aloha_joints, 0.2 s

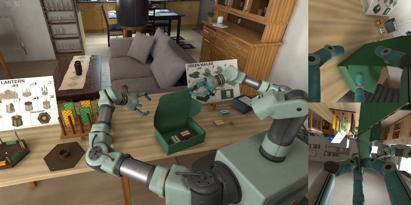R joints 86 50 -72 97 -64 53 55, 562 -92 1068, 23 91 -34, -87 35 35, 1, tips 0 -6 146, 5 9 145, -9 1 146. L joints 78 43 -56 78 -91 86 -73, 612 159 1009, 19 -80 -57, 9 -56 82, 63, tips 0 40 146, 35 -20 147, -34 -20 147. Torso joints 263. Base. Camera -181 480 1605, 75 -35 -56, -42 -91 1
[1.365, 0.752, -0.983, 1.353, -1.584, 1.509, -1.282, 0.45, 0.000, 0.040, 0.146, 0.035, -0.020, 0.147, -0.034, -0.020, 0.147, 1.504, 0.877, -1.263, 1.686, -1.109, 0.928, 0.963, 0.01, 0.000, -0.006, 0.146, 0.005, 0.009, 0.145, -0.009, 0.001, 0.146, 0.263, 0.000, 0.000, 0.000]

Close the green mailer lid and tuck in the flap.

[1.367, 0.749, -0.984, 1.347, -1.585, 1.511, -1.285, 0.45, 0.000, 0.039, 0.146, 0.034, -0.020, 0.147, -0.034, -0.020, 0.147, 1.352, 0.949, -1.189, 1.862, -1.167, 0.665, 0.778, 0.00, 0.000, 0.003, 0.140, -0.004, -0.004, 0.139, 0.006, -0.003, 0.138, 0.262, 0.000, 0.000, 0.000]
